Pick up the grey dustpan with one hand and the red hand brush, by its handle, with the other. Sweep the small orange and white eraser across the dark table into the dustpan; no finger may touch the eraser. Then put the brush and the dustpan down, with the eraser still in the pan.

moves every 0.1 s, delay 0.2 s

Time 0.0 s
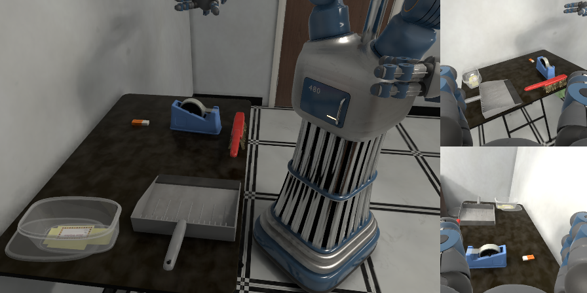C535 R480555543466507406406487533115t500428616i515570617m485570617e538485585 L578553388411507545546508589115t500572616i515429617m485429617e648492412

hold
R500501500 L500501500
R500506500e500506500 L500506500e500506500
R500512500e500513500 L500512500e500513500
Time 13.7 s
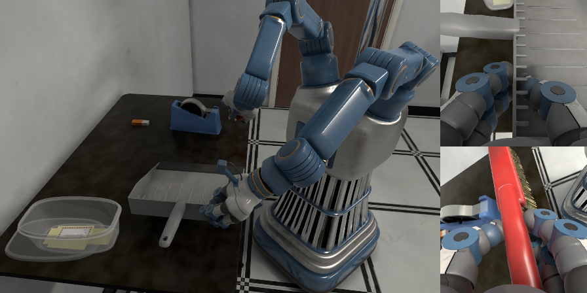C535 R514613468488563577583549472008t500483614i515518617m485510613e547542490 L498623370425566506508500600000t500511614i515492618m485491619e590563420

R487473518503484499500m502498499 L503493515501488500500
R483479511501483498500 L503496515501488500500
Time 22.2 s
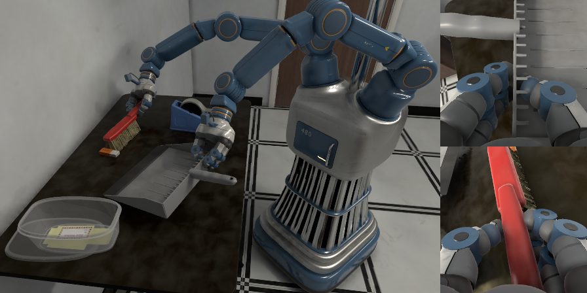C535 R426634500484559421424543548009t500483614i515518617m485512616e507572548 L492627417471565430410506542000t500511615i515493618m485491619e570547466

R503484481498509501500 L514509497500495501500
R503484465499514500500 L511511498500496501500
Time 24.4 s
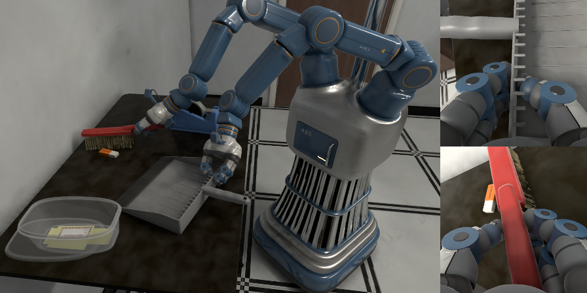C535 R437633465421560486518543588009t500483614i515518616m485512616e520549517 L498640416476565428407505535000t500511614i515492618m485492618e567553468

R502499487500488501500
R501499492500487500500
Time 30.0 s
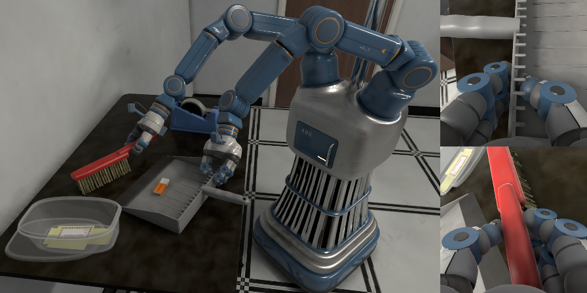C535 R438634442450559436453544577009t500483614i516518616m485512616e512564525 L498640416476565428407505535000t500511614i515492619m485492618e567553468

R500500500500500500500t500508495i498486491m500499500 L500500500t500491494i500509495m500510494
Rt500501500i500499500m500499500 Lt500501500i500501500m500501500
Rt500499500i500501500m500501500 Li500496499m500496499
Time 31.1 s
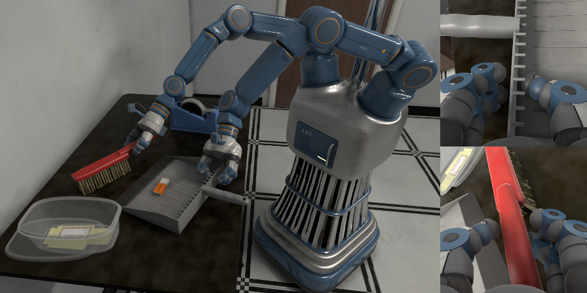C535 R438634442450559436453543577034t500470615i516529617m485524617e512564525 L498641416476565428407505535020t500523615i515480617m485480617e567553468

hold
hold
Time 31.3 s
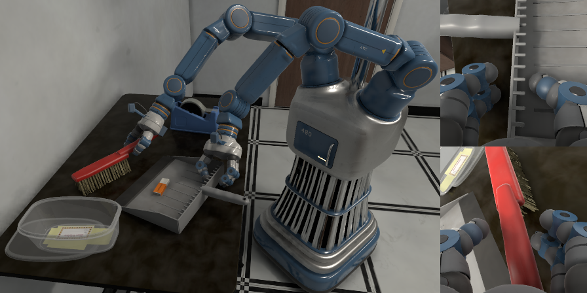C535 R438634442450559436453543577053t500460616i516538617m485534617e512564525 L498640416476565428407505535035t500530616i515473617m485472617e567553468

Lt500501500
R501495502t500497500i500503501m500503500 L501495501t500503500i500497500m500497500
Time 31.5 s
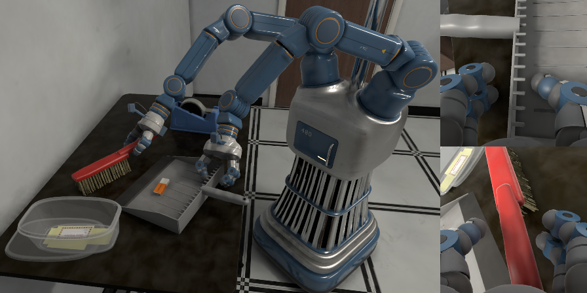C535 R438634442450559436453543577058t500459616i516540617m485539617e512564525 L498640416476565428407505535038t500531616i515471617m485470617e567553468

R502487504m500503500 L501486502m500498500
R504477507t500495500i500505500m500505500 L502477504t500505500i500494500m500495500
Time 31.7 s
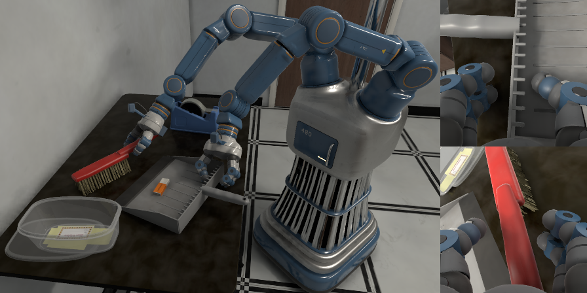C535 R438634442450559436453543577059t500458616i516540617m485540617e512564525 L498640416476565428407505535039t500532616i515470617m485470617e567553468

R506470509t500491500i500510500m500510500 L503469507t500510500i500490500m500490500e509479505
R509465513t500487500i500513500m500514500 L505464514t500514500i500485500m500485500
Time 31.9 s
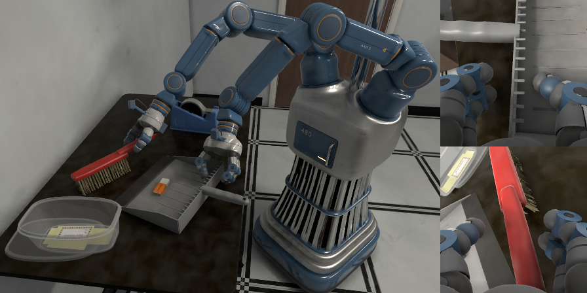C535 R438631444450559436453544577062t500456616i516542618m485541617e512562526 L498636417476565428407505536043t500534616i515468617m485468617e568551468

R513462517 L507462522t500518500i500482500m500482500
R516462518 L509463525t500517500i500483500m500483500
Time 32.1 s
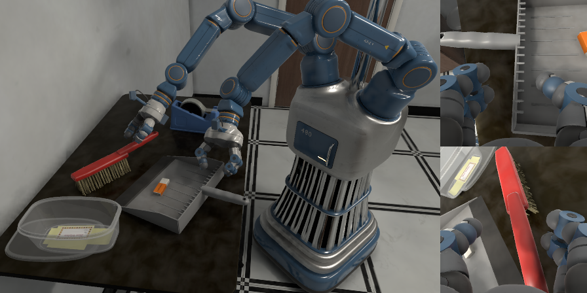C535 R440624446450559436453544577071t500452616i516546618m485546618e513556528 L499629419476565428407505536052t500538616i515464618m485464618e570546469

R517464518 L510465525
R515470515 L508472521
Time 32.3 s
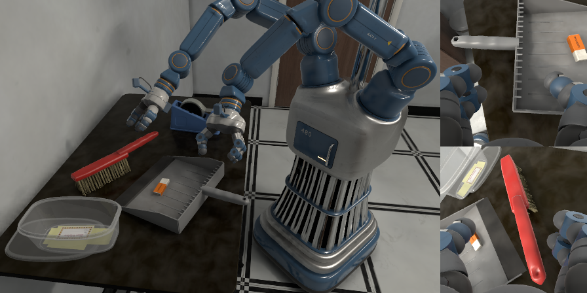C535 R443615450450558436453544577085t500445616i516553618m485553618e516547532 L501621424476565428407505536072t500548616i515454618m485454618e574540471

R511479511 L505480516
R506488506 L503488509t500501500
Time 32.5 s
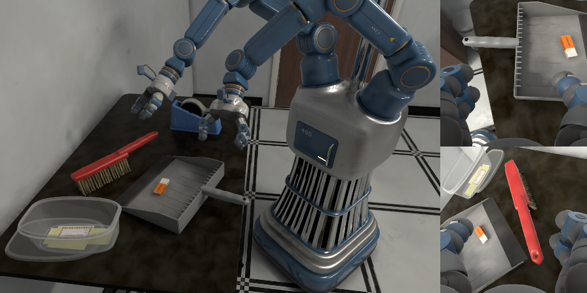C535 R446607454450558436453544577089t500443616i516555618m485555618e520540537 L503613429476565428407505536086t500555616i515447618m485447618e578534473

L501495503
hold
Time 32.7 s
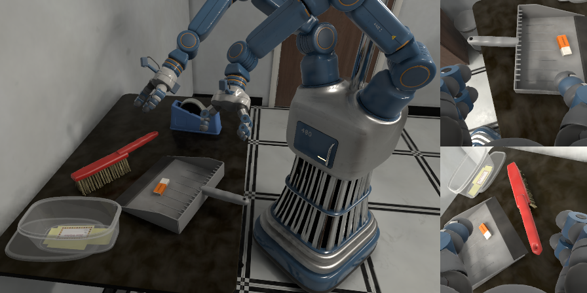C535 R448604456450558436453544577089t500443616i516555618m485555618e522535539 L504610432476565428407505536089t500557616i515445618m485445618e580530474

hold
hold
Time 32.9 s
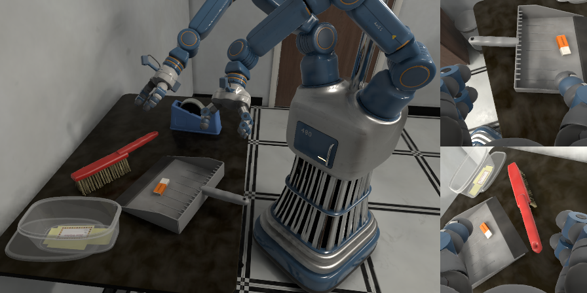C535 R449603456450559436453544577089t500443616i516555618m485556618e523534540 L504609433476565428407505536090t500557616i515445618m485445618e581530474

hold
hold
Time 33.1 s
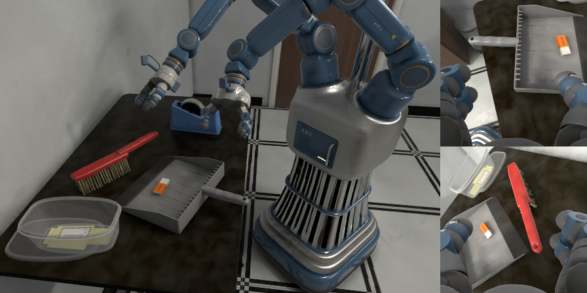C535 R449603456450559436453544577089t500443616i516555618m485556618e523534540 L504609433476565428407505536090t500557616i515445618m485445618e581530474

hold
hold
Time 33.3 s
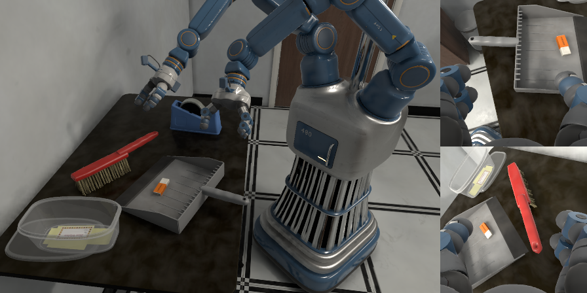C535 R449603456450559436453544577089t500443616i516555618m485556618e523534540 L504609433476565428407505536090t500557616i515445618m485445618e581530474

hold
hold
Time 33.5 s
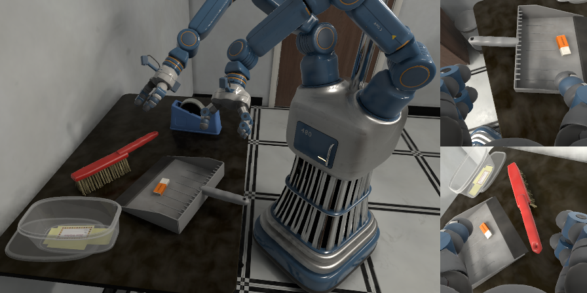C535 R449603456450559436453544577089t500443616i516555618m485556618e523534540 L504609433476565428407505535090t500557616i515445618m485445618e581530474

done
